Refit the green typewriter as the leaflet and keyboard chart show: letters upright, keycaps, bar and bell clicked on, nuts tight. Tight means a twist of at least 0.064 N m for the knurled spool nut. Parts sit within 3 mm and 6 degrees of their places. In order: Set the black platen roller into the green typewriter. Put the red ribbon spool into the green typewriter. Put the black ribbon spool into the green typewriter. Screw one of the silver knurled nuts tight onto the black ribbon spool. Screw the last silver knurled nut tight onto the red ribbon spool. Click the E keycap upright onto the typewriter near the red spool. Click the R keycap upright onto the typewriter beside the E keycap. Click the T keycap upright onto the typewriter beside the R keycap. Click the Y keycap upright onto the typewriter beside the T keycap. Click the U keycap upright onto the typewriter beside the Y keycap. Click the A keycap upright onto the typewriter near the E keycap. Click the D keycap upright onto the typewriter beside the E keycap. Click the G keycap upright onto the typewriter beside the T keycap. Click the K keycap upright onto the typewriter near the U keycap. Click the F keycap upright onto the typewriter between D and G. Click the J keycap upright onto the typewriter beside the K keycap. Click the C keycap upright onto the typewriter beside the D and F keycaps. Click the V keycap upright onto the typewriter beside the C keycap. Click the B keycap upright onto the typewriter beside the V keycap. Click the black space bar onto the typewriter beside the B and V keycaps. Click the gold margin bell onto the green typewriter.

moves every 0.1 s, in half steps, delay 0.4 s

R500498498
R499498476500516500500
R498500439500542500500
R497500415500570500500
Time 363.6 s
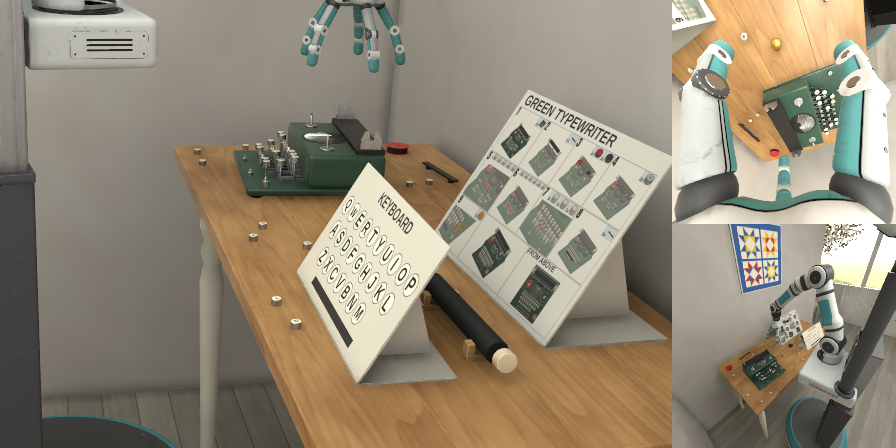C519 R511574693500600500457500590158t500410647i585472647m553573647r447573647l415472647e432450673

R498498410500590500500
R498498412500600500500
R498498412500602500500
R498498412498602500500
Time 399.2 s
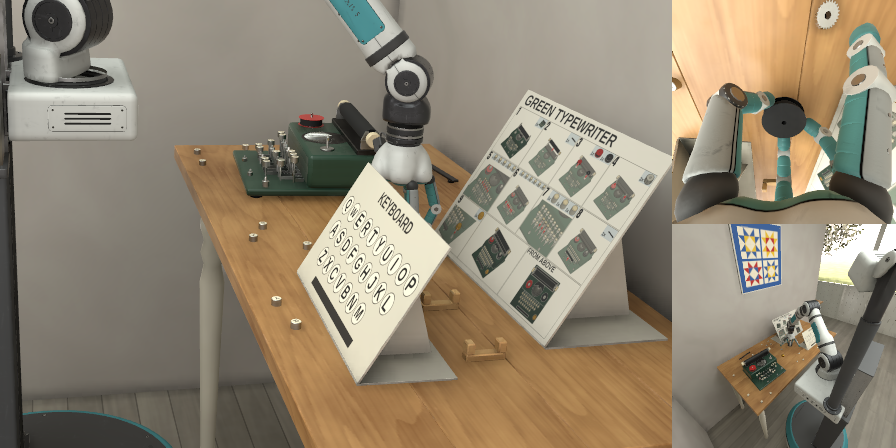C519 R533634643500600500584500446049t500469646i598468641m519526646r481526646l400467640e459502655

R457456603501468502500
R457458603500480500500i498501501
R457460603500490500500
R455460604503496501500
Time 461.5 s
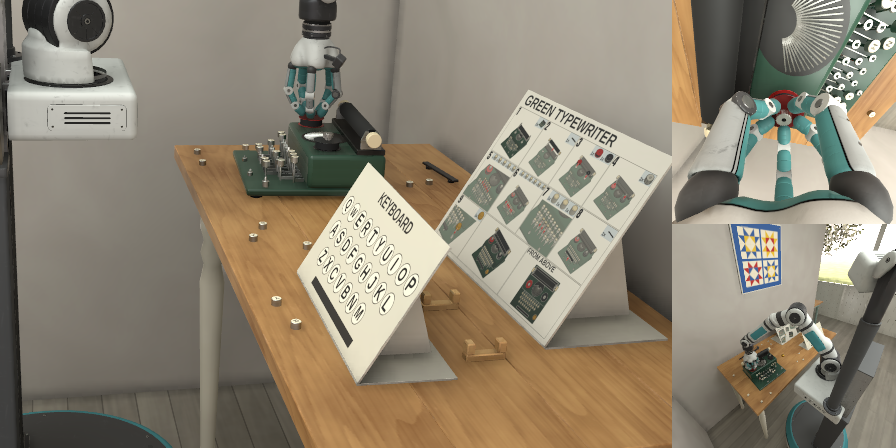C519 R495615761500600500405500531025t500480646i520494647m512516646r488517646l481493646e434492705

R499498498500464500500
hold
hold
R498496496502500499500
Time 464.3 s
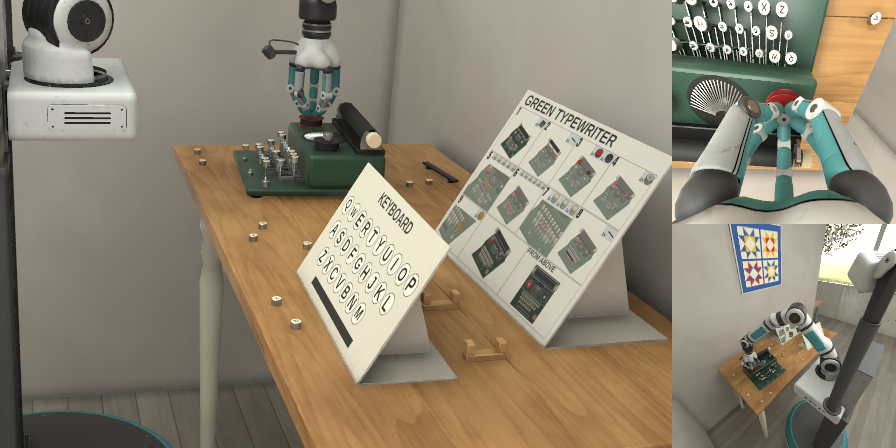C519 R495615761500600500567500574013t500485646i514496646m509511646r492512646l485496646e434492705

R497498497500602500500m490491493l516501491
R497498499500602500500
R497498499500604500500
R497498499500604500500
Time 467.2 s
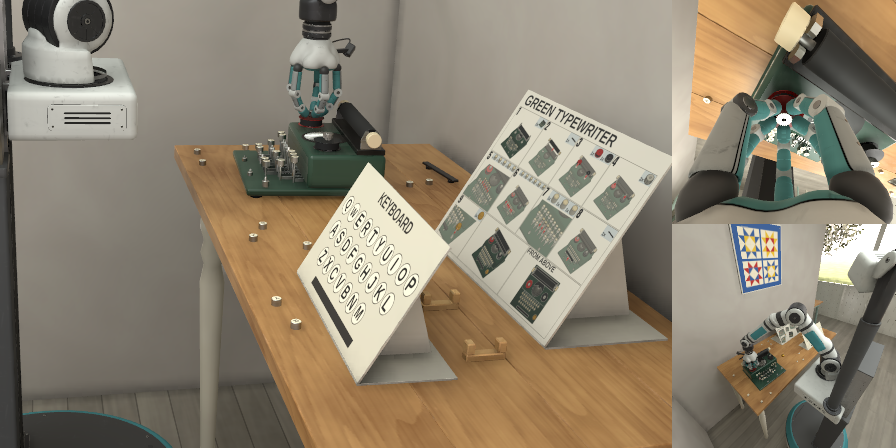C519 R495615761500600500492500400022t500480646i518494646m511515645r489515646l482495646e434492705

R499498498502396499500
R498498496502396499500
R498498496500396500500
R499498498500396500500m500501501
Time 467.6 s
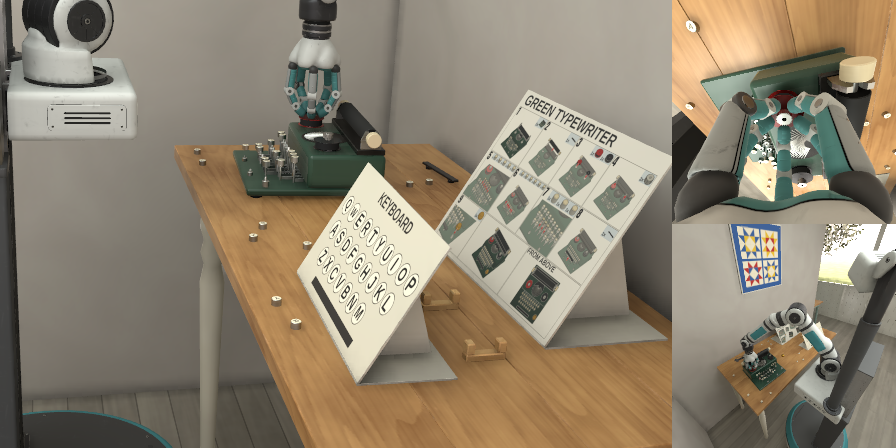C519 R495615761500600500565500424025t500479646i520493647m512517646r488517647l480494647e434492705

R499498498500394500500
R498498496500394500500
R497498497500396500500
R497498499500396500500
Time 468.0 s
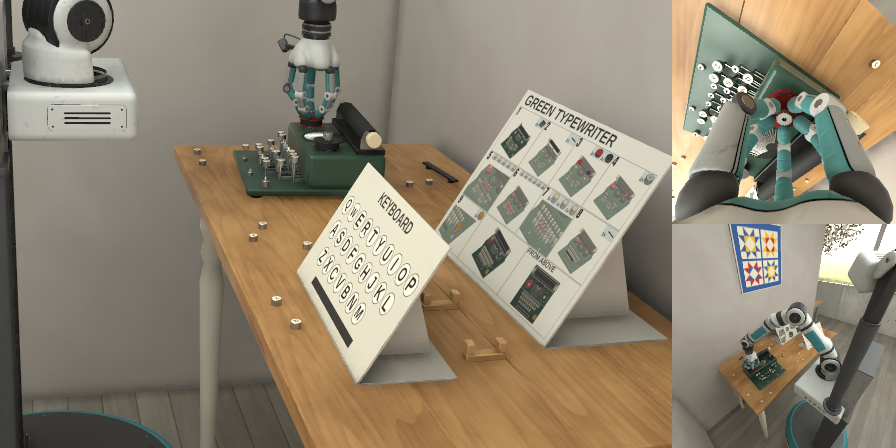C519 R495615761500600500600500492025t500479647i520493647m512516646r488517647l480494647e434492704

R499498498500396500500
R499498498500396500500
R499498498500396500500
R499498498499414498500
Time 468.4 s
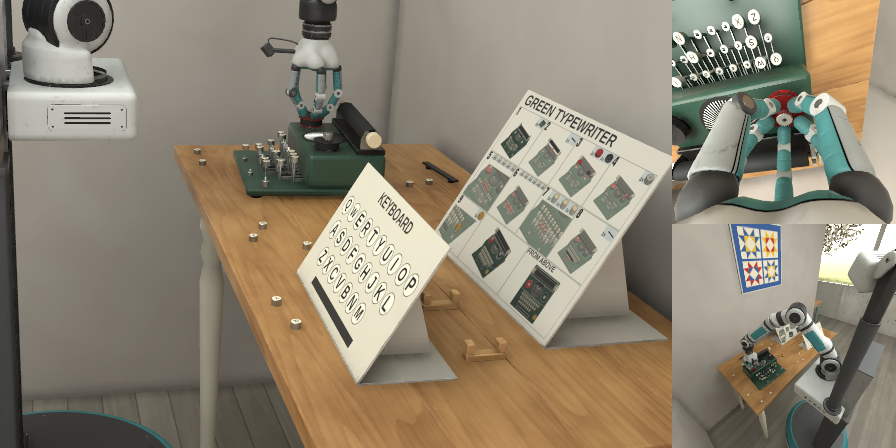C519 R495615761500600500576500565026t500479647i520493647m512518647r488517647l480494647e434492704

R499496498499456498500
R498496496500488500500
R498498496
hold
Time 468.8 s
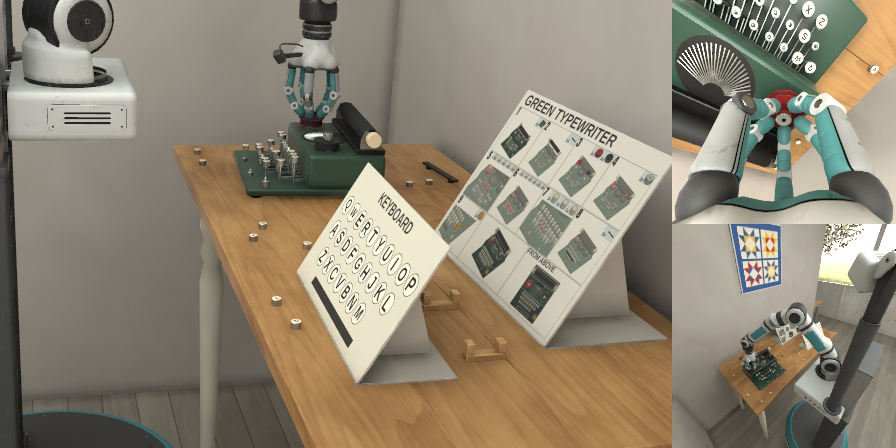C519 R495615761499600500508500600026t500479647i520493647m512518647r488517647l480494647e434492705

R497498499502498499500t500503500i496501500m498496500r502497500l504501500
R497498499502494499500t500505500i495502500m497495500r503496500l506502500
R499498498500492500500t500505500i494502500m497495500r503495500
R499498498500492500500t500505500i494502499m496495499r503495499l506502499
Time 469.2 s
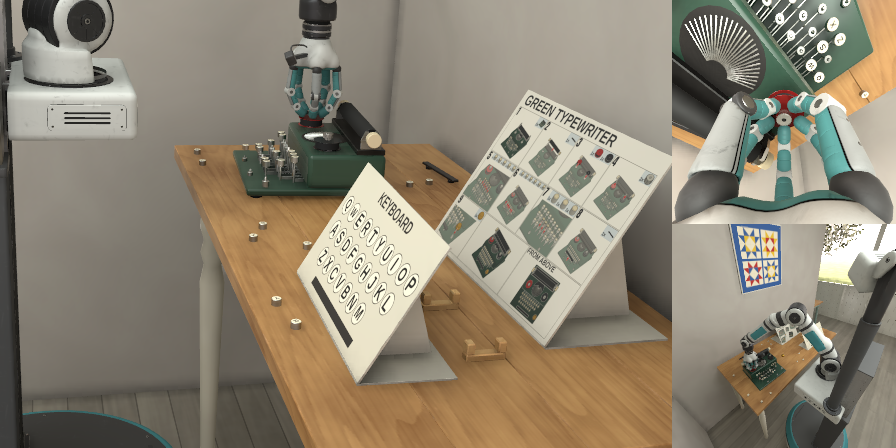C519 R495615761500600500488500599026t500479647i520493647m512518647r488517647l480494647e434492705

R499498498500514500500t500501499i497501498m498497498r501498498l504501498
R499498498500556500500t500504497i493502495m496494495r504495496l508502495
R499498498500590500500t500507495i489504493m493491493r506491494l513504492
R498498496500602500500t500508495i488504493m492490493r507490494l514504492
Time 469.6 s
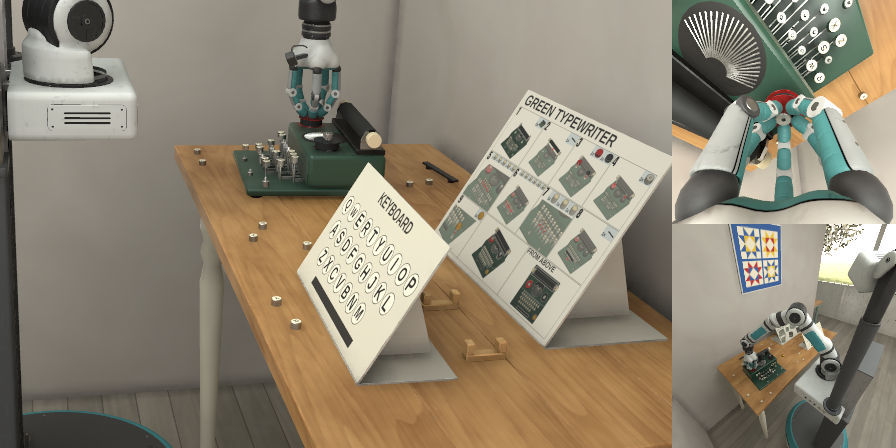C519 R495615761500600500484500599018t500483647i516495647m510514647r490514647l484495648e434492705

R497496497500604500500t500509495i486505492m491489492r507490493l515504491
R497496499502606499500t500509495i485504492m490489492r508489493l516504491
R499496498502604499500l516503491
R498496496500604500500i486504492
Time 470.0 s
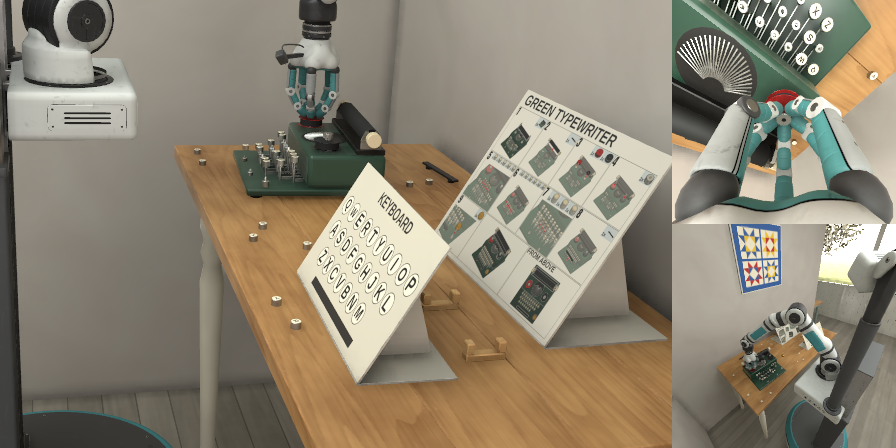C519 R495615761500600500520500598015t500484646i515495646m509512646r491512646l485496647e434492705

R497496499500604500500
R497496499500604500500t500508496i488505493m489492493r504490494l514501492
R499496498502606499500t500506497i491505494m489494494r503490495l513500494
R499496498502606499500i493507495m488496494r501490495l512499494
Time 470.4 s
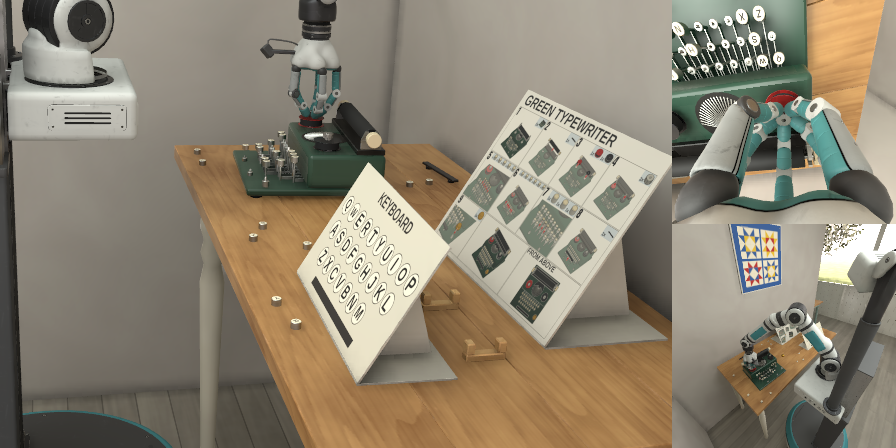C519 R495615761500600500583500555014t500485646i514495646m510511646r492512646l485496647e434492705

R498496496501604502500r499488495l513497494
R498496496501592502500t500508496i494512495m489494494r498485494l516495493
R497496497500554500500i493514494m487494493r497483493l518493492
Rt500510495i491515492m484494492r501484492l519492491
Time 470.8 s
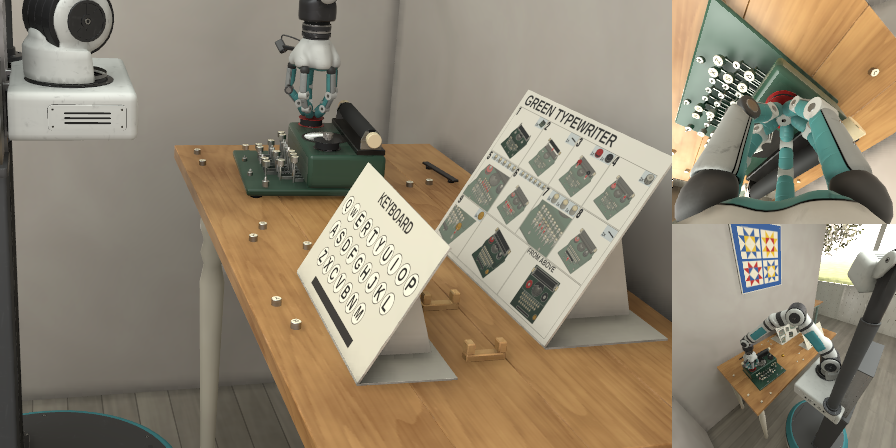C519 R495615761500600500600500491014t500485646i512493646m512510646r494514646l485497646e434492705

R498498496i490510493l517499491
Rm483495492l516503490
R498498496500514500500t500506497i494505496m491495495r503490495l511502494
R498498496500554500500t500501499i499501499m497499499r500497499l503500499
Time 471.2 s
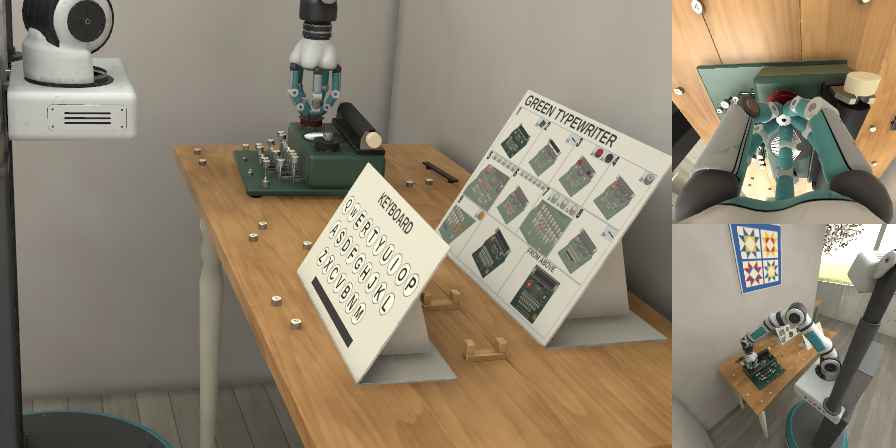C519 R495615761500600500569500428014t500485646i513494646m512509646r493514646l486495647e434492705

R498498496500590500500t500499500i501500500m500501500r499500500l500499500
R498498496500604500500m499502500r498500500
R497498497500606500500t500499500i501502500m500502500l500499499
R497498497500606500500t500499500r499500500
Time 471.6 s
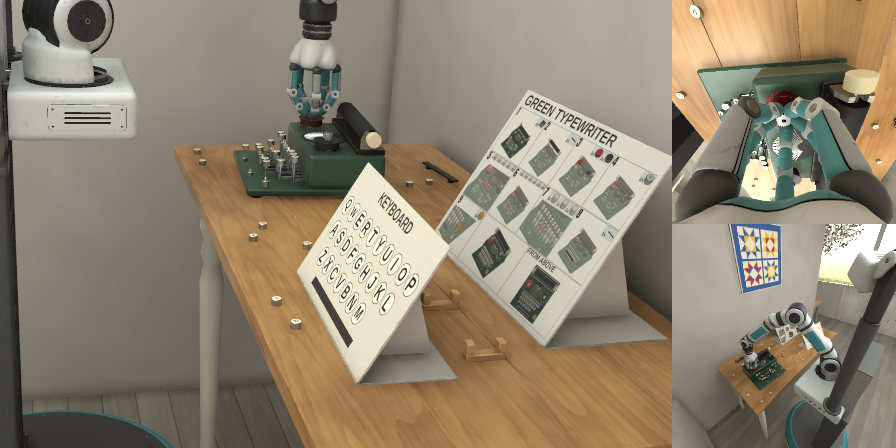C519 R495615761500600500566500425014t500486646i513495645m512509646r493514646l486493647e434492705

R498498496500606500500t500496500i503500500m501503500r497503500l496498500
R498492496499578498500t500494500i506499500m501507500r495504500l494499500
R499486498499536498500i507500499m501507500r495503500l494500500
R497472499i505499500m500505500
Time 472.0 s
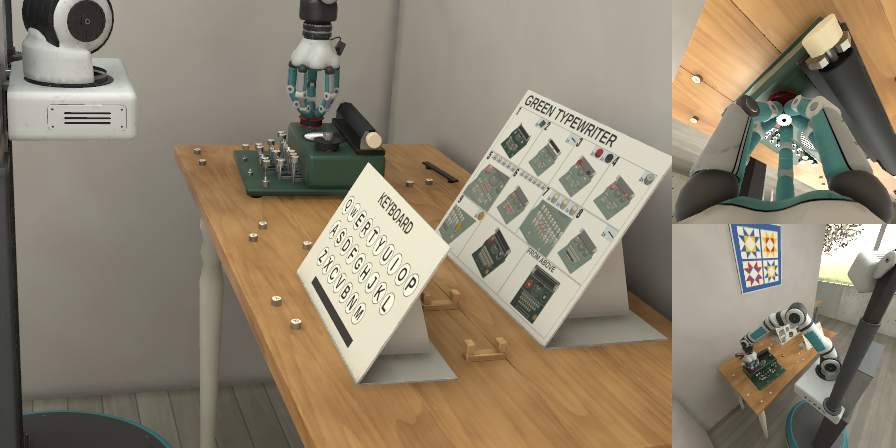C519 R495615761499600500500500400018t500484646i515494646m514510646r493516646l485493647e434492705

R499460498
R499466498i500500501r499500500
R499484498
Rl500501500
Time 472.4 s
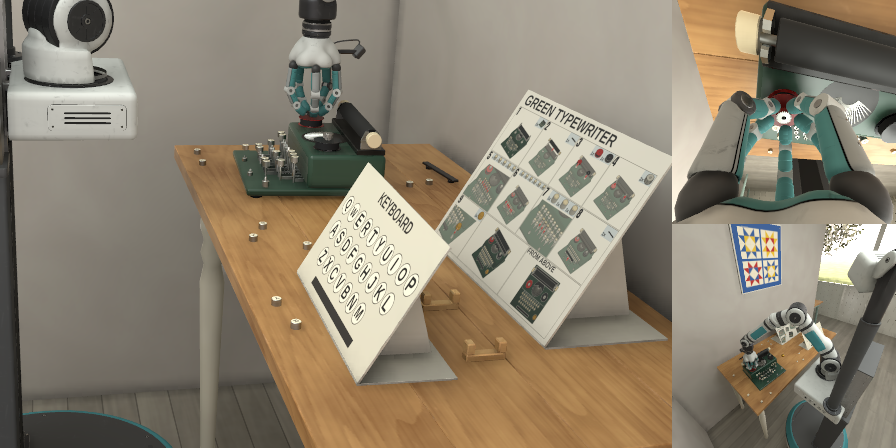C519 R495614761500600500447500415027t500478646i520493646m514516646r489519646l480492647e434492704

hold
hold
R498490496
R498482496
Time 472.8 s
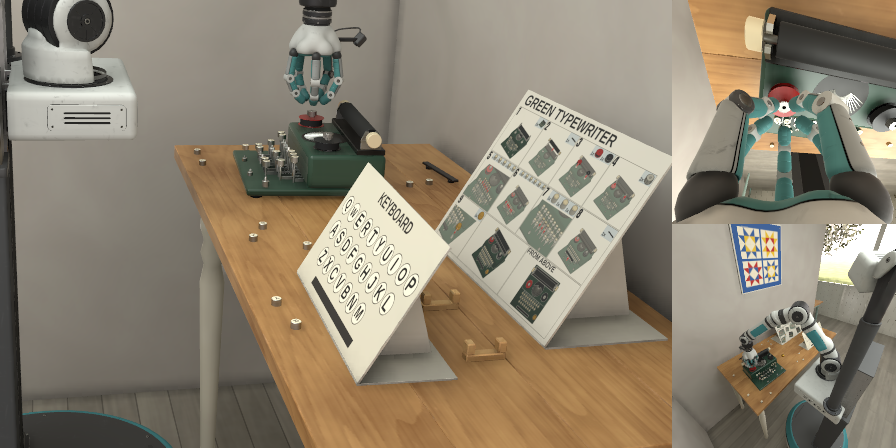C519 R495608761500600500447500415030t500477646i522493647m514518646r487519646l478492647e432490703

R498482496
hold
R499496498
hold
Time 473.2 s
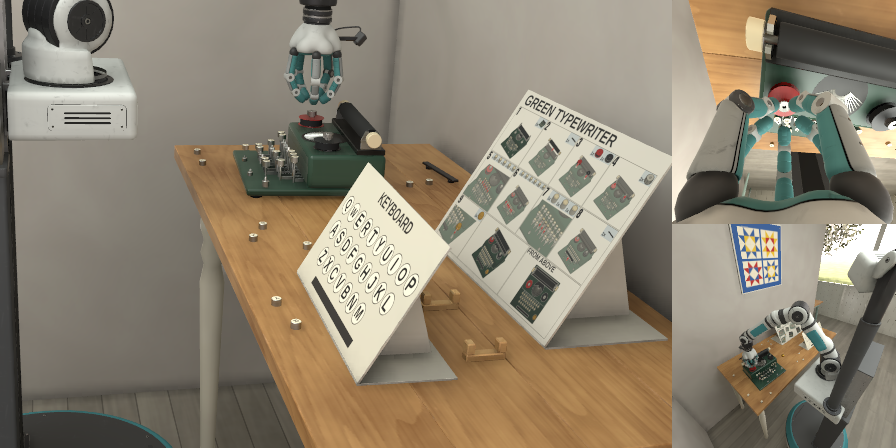C519 R495607761500600500447500415030t500477646i522493647m514518646r487519646l478493647e432490702

hold
Rt500495502i506498502m502504502r497503502l494498502
Rt500478506i531490507m512518506r487517506l469490507
Rt500457506i556482503m526537506r475534505l444482503
Rt500446500i579475483m530542501r472538502l422474483
Rt500456495i559481480m527538495r472539495l441481480
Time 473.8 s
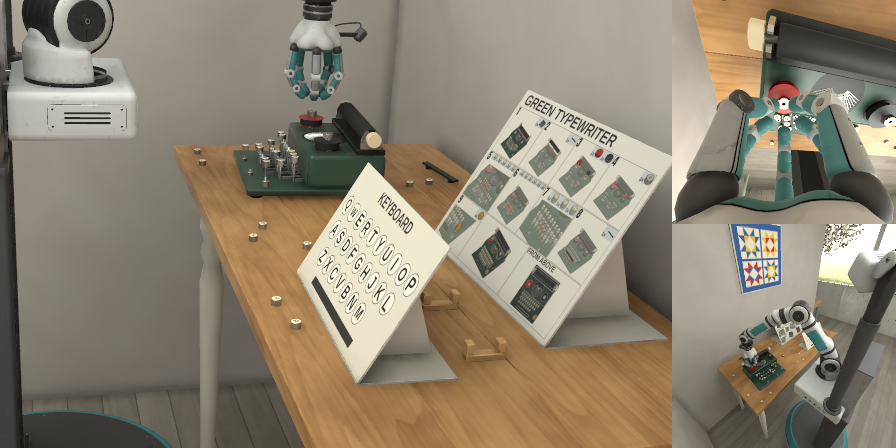C519 R495605761500600500447500415030t500477646i522493647m514518646r487519646l478493647e431489702

Rt500474494m517524493
Rt500488496i513496491l487496491
Ri509497492l491497493
hold
